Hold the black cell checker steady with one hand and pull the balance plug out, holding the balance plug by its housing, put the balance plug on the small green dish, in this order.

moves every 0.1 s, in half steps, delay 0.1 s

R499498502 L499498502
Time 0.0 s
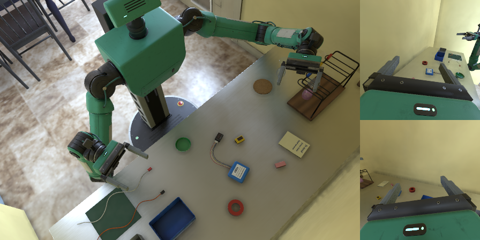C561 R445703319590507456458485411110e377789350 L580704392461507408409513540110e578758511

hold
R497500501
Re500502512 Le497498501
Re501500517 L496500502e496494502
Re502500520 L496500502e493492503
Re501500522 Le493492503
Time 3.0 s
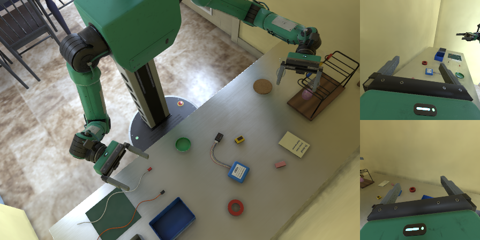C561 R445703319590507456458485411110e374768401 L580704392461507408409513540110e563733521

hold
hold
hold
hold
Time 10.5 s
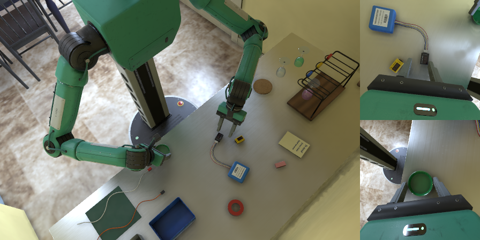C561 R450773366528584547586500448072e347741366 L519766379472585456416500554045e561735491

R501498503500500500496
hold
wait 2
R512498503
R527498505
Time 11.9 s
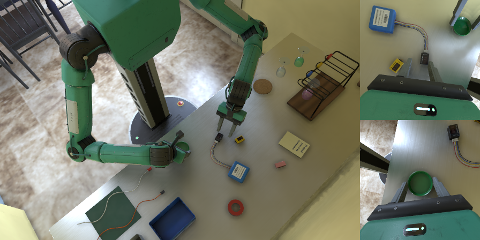C561 R474773368528584547586501449069e371749363 L519766379472585456416500554045e561735491

R531500503e536504499
R519500503500500500512
R510500504
hold
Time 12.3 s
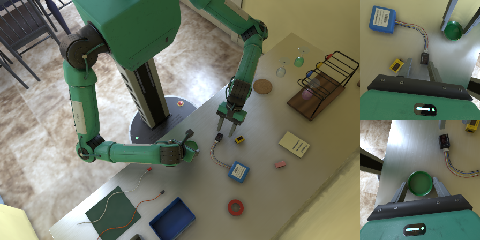C561 R482773369527584547586501449081e379750363 L519766379472585456416500554045e561735491

hold
hold
hold
R499482502501500498500
R501466503505500496500
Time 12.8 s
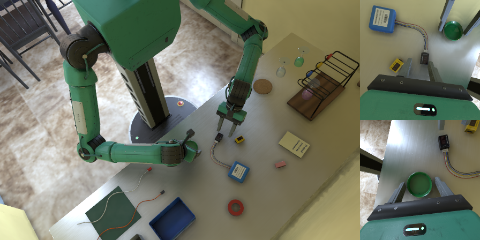C561 R482773369527584547586501449081e379750363 L519766379472585456416500554045e561735491

R510450504509500494500
R523444505513500491492
R548452507515500491500
R570468509518500490485e571508504
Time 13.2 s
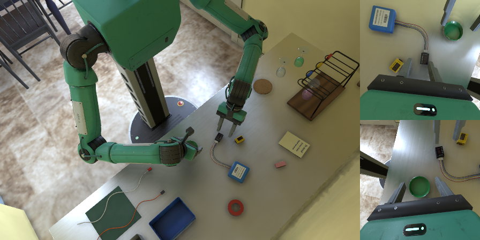C561 R484765369530580551586500449081e382749361 L519766379472585456416500554045e561735491

R580486508518500490500e575510512
R578500507515502491487e570508513
R564508507513502491500
R543514506510500492486
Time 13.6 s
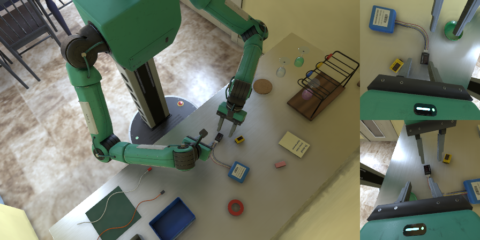C561 R501760370536569562586501448045e397751363 L519766379472585456416500554045e561735491

R524514503
R509510501502500497500
R502504501
hold
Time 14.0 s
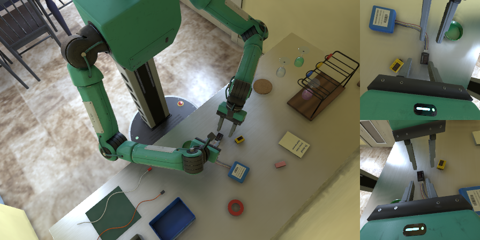C561 R508763371539565566586500449031e402751364 L519766379472585456416500554045e561735491

hold
R504506509 L490500501
R508516514500502500500 L481504500500498500500
R510526518 L478514501
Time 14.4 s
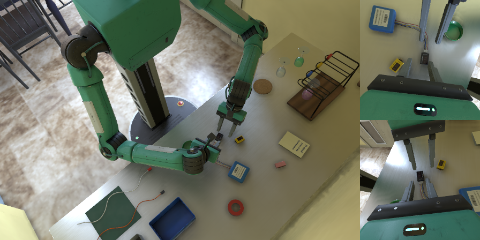C561 R509764372539564566586500449031e402752365 L519766379472585456416500554045e561735491

R509532515 L480522502501498498500
R505530510 L485524502
R500526507500502500500 L493520500500498500500
R500516504 L497512501
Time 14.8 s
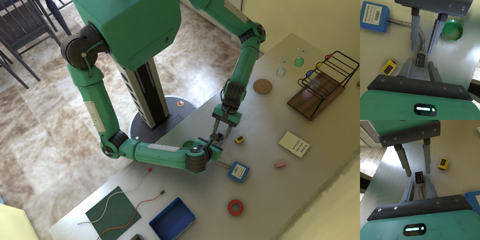C561 R511770375540564565585500448031e403753367 L515771379473586456415500552045e558738491

R501510503 L498506503
hold
L499500502
L497500501498500499460
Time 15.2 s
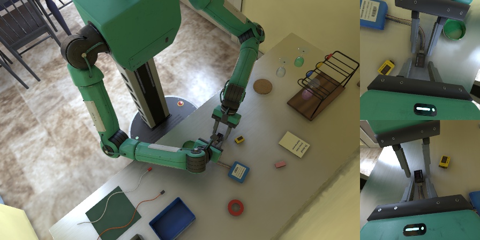C561 R511773375540564565585500447031e402754368 L515773379473586456414500552045e558739491

L497498501500500500460
L499498502500500500461
hold
hold
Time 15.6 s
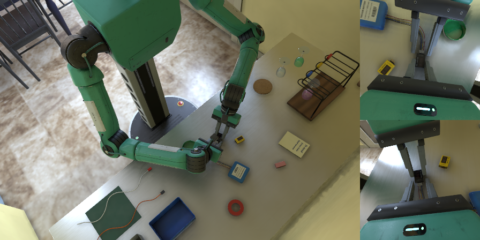C561 R511773375540564565585500447031e402754368 L515773379473586456414500552024e558739491

L497498501
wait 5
R496498502499498497492
R494500501499496497469
hold
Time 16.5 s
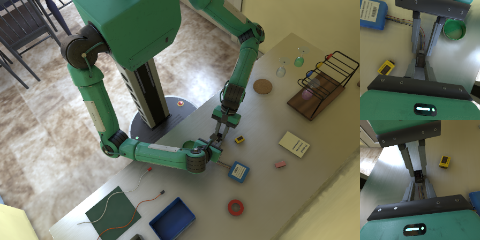C561 R511773375540564565585500448028e402754368 L515773379473586456414500552024e558739491

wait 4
R497498498
R495498497
R493498493e503500502
R490498489
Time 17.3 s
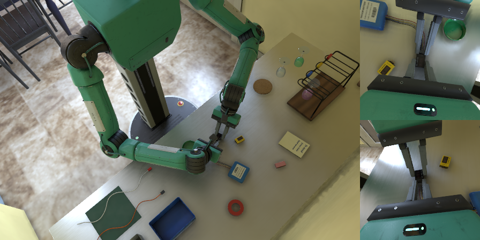C561 R511773375540564566586499449014e402754368 L514773379473585456414500552024e557739491

R490500486
R489498484
R493496489
R494492491
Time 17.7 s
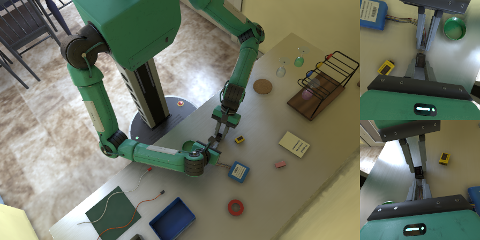C561 R509773372540564566586499449014e401754368 L515773379473586456414500552024e557739491

R493484496
R495476497
R498476499
R499480502
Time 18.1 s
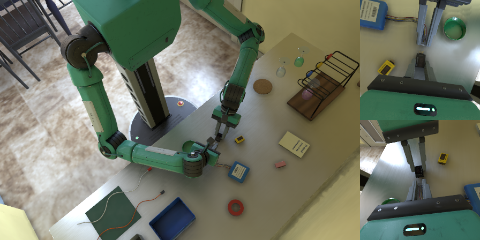C561 R508770371540564566586499449014e400753366 L515773379473586456414500552024e557739491

R498488503
R499494502 L499498502
hold
hold
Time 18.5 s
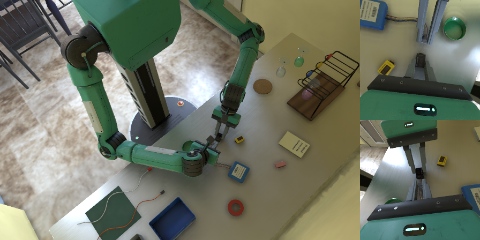C561 R508768371540564566586499449014e401752365 L515773379473586456414500552024e557739491

L499498502500500500520
hold
hold
hold
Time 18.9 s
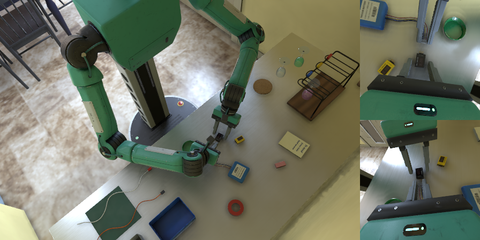C561 R508768371540564566586499449014e401752365 L515773379473586456414500552044e558738491

L500496500
L503482499
L509466494500500500507
L523456482
L540452466500500500515
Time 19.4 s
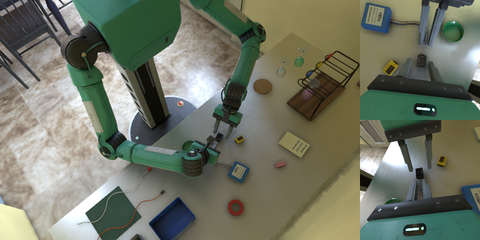C561 R508768371540564566586499449014e401752365 L516768378473586456415500552051e559737490

L554458449
L561468437500500500511
L559476426
L548484419500500500510
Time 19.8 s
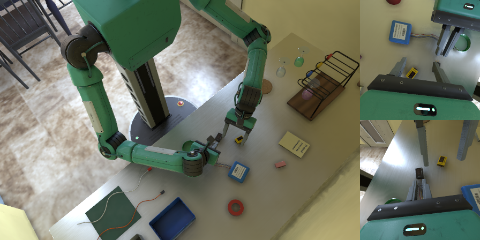C561 R508768371540564566586499449014e401752365 L529760365473586456415500552073e562731481

L533494414e481486422
L517502416498500499500
L502512433
L494518454
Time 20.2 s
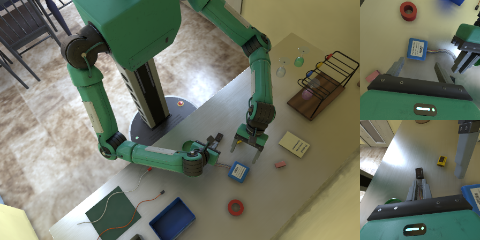C561 R508768371540564566586499449014e401752365 L535760349472586456415499552083e559728465

L493518477
L495512492
L499506502
hold
